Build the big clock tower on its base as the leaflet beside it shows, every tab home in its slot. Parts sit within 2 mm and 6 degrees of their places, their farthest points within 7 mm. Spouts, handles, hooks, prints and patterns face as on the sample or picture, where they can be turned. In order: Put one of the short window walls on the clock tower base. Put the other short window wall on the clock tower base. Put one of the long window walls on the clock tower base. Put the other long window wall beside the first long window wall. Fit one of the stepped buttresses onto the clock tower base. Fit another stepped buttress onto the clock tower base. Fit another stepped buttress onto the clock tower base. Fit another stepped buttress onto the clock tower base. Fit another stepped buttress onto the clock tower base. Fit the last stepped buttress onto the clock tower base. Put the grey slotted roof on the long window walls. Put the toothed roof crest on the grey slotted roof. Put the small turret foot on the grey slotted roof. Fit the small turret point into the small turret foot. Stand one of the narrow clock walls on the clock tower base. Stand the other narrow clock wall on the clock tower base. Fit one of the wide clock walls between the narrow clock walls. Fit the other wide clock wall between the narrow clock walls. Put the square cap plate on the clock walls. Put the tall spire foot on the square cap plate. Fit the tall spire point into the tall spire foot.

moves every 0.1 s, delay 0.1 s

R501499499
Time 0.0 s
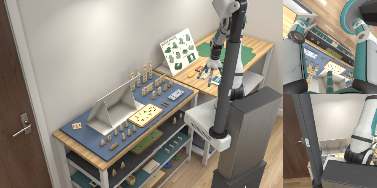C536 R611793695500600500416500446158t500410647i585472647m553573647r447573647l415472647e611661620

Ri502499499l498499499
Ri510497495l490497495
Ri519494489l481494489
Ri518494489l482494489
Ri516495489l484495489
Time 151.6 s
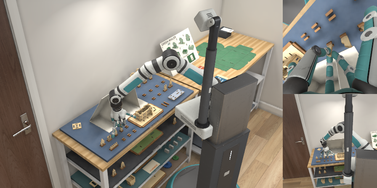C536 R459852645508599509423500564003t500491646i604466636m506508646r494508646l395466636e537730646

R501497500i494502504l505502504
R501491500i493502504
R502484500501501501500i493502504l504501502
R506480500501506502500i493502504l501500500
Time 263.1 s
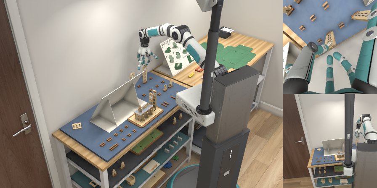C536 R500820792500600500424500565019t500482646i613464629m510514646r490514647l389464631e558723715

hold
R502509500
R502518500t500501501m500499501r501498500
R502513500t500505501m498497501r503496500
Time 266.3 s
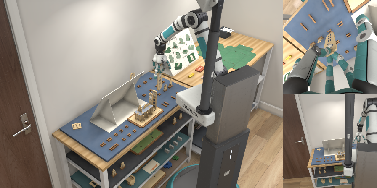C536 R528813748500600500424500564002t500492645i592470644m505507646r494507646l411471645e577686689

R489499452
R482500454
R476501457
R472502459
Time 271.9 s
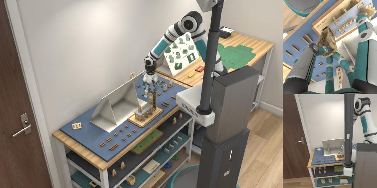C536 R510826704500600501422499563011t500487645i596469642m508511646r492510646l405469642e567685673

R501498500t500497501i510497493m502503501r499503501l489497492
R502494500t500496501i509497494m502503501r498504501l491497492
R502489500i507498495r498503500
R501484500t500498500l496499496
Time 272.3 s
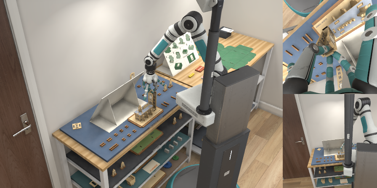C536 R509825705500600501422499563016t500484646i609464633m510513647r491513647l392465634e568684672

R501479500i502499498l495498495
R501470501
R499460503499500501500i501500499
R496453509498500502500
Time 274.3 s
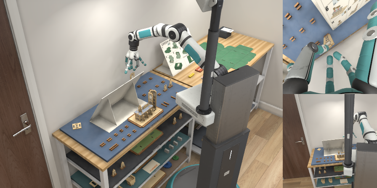C536 R476816763492599489424501565020t500482646i613464629m510514647r489514646l392465634e551716704

hold
R502499499
hold
hold
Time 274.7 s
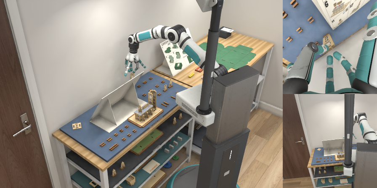C536 R476820764491599490424500565020t500482646i613464629m510514647r489514646l392465634e550718705

hold
R502509500
R502518500t500501500m499498500r501499500l495499495
R501513500t500505500m497496500r503496500
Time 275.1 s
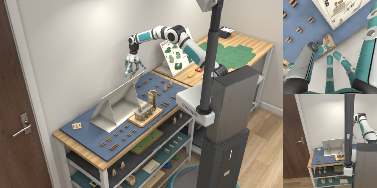C536 R476823764491599490424500565020t500482646i613464629m510514647r489514646l392465634e550719705

R501503500m497495500
Rt500505500m496495499r503496500
Rt500505500m496495499r503496500
Rt500505500m496495500r503496500
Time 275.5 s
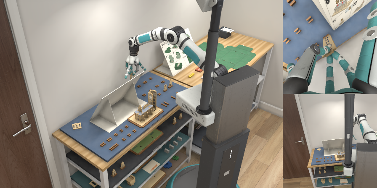C536 R476825764491599490424500565009t500488647i613464629m507509647r492511647l392465633e549721706

Rt500502500m498497500r504496500
Rt500499499m499500499r505494501
Rt500514491i498501502m491489491r508490492l497499497
Rt500526481i494502505m484480482r514481481l500500499
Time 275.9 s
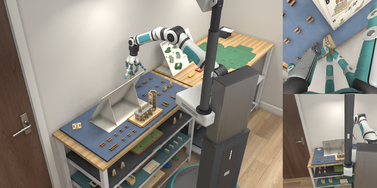C536 R476825764491599490424500565006t500488647i613464629m507508648r494508650l392465633e549721706

Rt500534472m480474474r519475472l503501502
Rt500532474i494502505l504501504
Ri494502505r519476475l503501503
Rt500530475i494502505l502501502
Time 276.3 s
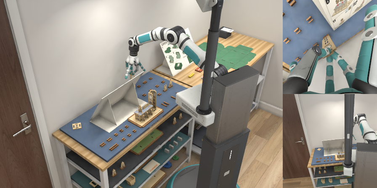C536 R476825764491599490424500565002t500492645i606466635m505507646r494507647l397467638e549721706

Ri494502504m481473475
R501497500i494502504m481473474l502501502
R501490500i494502504
R502483499500499500500i493502504r518476476
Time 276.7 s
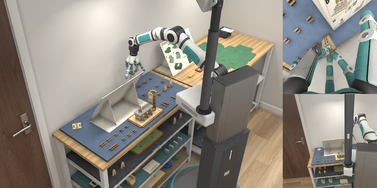C536 R476825764491599490424500565002t500492645i599468640m505507647r494507647l399467639e549721706

R503478498500494501500
R503476498501488501500
R505473497502484500500i497501501l499499499
R507471495503482501500
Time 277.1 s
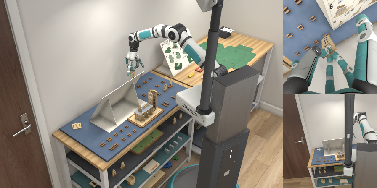C536 R477815763492599490416499554002t500492645i593470644m505507647r494507647l402468641e551717704

R510471493503482501500i497501501m481473473
R513473491503482500500
R515475489502482500500
R517477487502482500500
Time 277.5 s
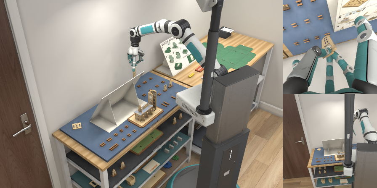C536 R481803760493599493404496529002t500492645i590471645m505507646r494507647l403468642e555707700

R519479486502482500500
R521481485502482500500
R522483484502482500500
R522485483502482500500t499530475m481472472r518477477
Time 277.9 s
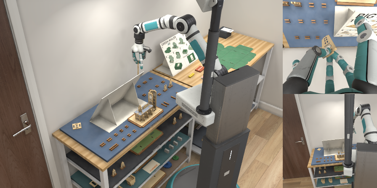C536 R489795754495600494400495501002t500492645i589471645m505507646r494507647l403468642e561697693

R522487483502482500500
R523488483502482499500
R524490482502482499500
R523491481501482500500
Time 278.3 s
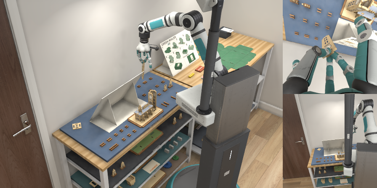C536 R499790747496600497404496473002t500492645i589471645m505507646r494507647l403468642e569688686

R524492481501482500500
R524493481502482499500
R524494481502482499500
R524495481501482499500
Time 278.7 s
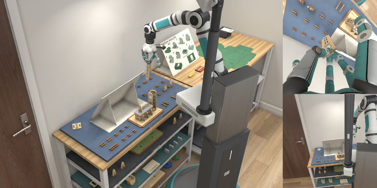C536 R509787738497600499415497447002t500492645i589471645m505507646r494507647l403468642e578681678

R524496481501482499500
R523497480501482499500t499530475m480472471r518478478
R523498479501482499500
R524499479501482498500
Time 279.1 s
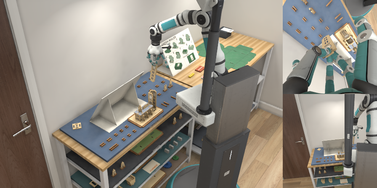C536 R519786730499600500433499425002t500492645i589471645m505507646r494507647l403468642e586677670

R523500480501482498500
R522501479501482499500t499530475
R522503479501482499500t499530475m480471470
R522503478501482498500t499530475
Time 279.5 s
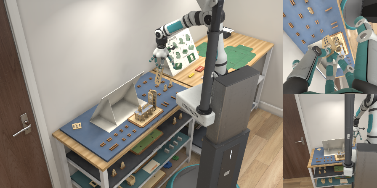C536 R529786721501600502457502410002t500492645i589471645m505507646r494507647l403468642e594674662

R521504478501482498500t499530475
R520506478501482498500t499530476r518479479
R519508478501482498500t499530476
R517509477500482498500t498530476
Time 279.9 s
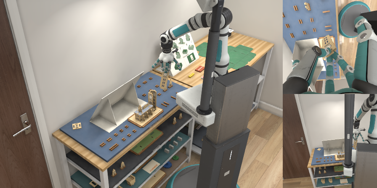C536 R537789711503600504484505401002t500492645i589471645m505507646r494507647l403468642e602673655

R515511476500482498500t498530475
R511513477500482498500t498530475
R505516478500482498500t498530475m479471469
R498518479500482498500t498530475
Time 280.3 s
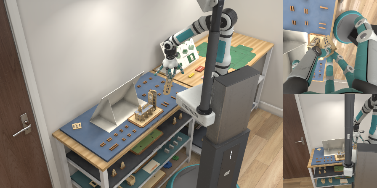C536 R543795701504600506512505401002t500492645i589471645m505507646r494507647l403468642e608672650

R491519483500482498500t498530475
R484519488500482498500t498530476
R480518493500482498500t498530476
R478517497500482498500t498530476r518479480
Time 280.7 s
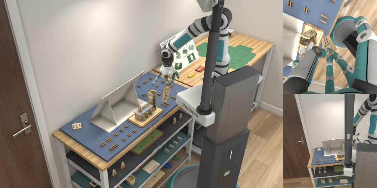C536 R537803694506599508540505408002t500492645i589471645m505507646r494507647l403468642e602672654

R477517499500483498500t498530476
R478518500500483498500t498530475m479470468
R480518501500482498500t498530475
R482519501499483498500t498530476
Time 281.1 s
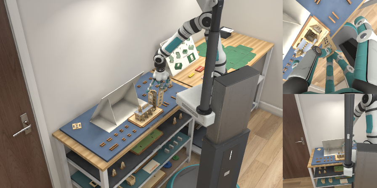C536 R527812693508599510563503423002t500492645i589471645m505507646r494508647l403468642e588675659

R489518501499487499500t498530476
R495515501500491499500t498530476
R499507501500495500500t498530476
Rt498530475r518480480
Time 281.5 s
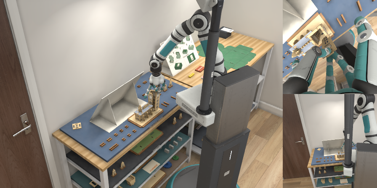C536 R522819694509599511576500435002t500492646i589471645m505507646r494508647l403468642e577678663

R502499499t498530475m479470467
Rt498529475
Rt498529475
Rt498529475
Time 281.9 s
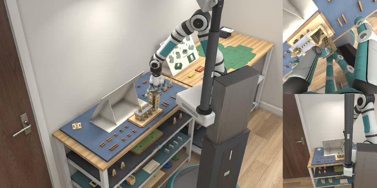C536 R522819694508599511577500436002t500492645i589471645m505507646r494508647l403468642e577678663

Rt498529476
Rt497529476
Rt497529476
Rt497529476r518480481
Rt497529476
Rt497529476m479469466
Rt497529476
Rt497529476
Rt497529476
R499500503t497529476
R494501508501500498500t497529476
R491503510t497529476r518481481
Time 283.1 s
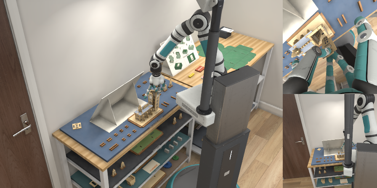C536 R522819694508599511577501436002t500492645i589471645m505507646r494508647l403468642e577678663

R491506509500500498500t497529476
R495506507t497529476m478469465
Rt497529476
Rt497529476
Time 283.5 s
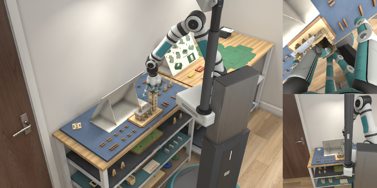C536 R518822698512599511577498436002t500492645i589471645m505507646r494508647l403468642e571681666

Rt497529476
Rt497529477
Rt497529477r518481482
Rt497529477
Rt496529476
Rt496529476m478469464
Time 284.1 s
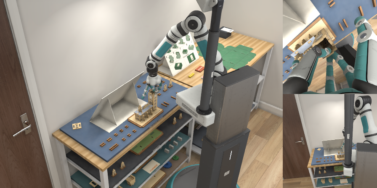C536 R518822698511599511577498436002t500492645i589471645m504507646r494508647l402468642e571681666

Rt496529476
Rt496529476
Rt496529476
R501500499t496529476
R501502499t496529476m478468464
R501505499t496529476r518482482
R502505500t496529476
R502503500t496529476
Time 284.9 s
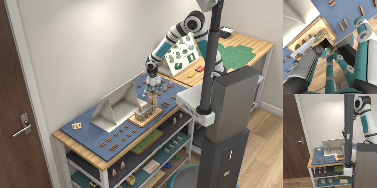C536 R518823698511599511577499436002t500492645i589471645m504507646r494508647l402468642e570682667

Rt496529476
Rt496529476
Rt496529476
Rt496529476m478468463
Rt496529476
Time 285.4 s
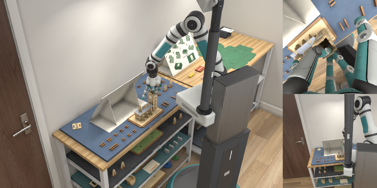C536 R517823698511599511577499436002t500492645i589471645m504507646r494508647l402468642e569682667

R502504500t496529476
R501510500499500499500t496529476
R501511500t496529476
Rt496529477r518482483
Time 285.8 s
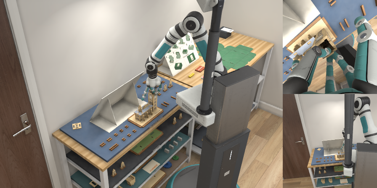C536 R517826698512599511577498436001t500492645i589471645m505507646r494508647l402468642e568683667

R502505500t496529477
Rt496529477
Rt496529477
Rt496529477
Rt496529477
Rt496529477
Rt496529477r518483483
R503504500t495529476m478468462
R503501499t495529476
R502500499t498516490m487481484r510491493l499500499
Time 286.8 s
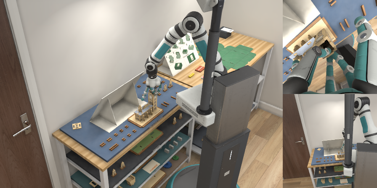C536 R517826698512599511577498436001t500492645i589471645m505507646r494508647l402468642e567683668

Rt500501500m500499500r501500500l499500500
Rt500499500m500500499r500501500
Rm500500499r500500499
Rt500500499m500500499r500500499
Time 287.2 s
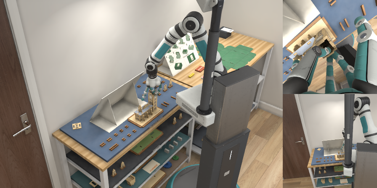C536 R517825698512599511577497436006t500490646i589471645m506509647r493509648l403468642e568683667

R502500500t500500499l501500501
Rt500497499m501502499r499502499l500500501
Rt500497499l501500501
Rl501500500
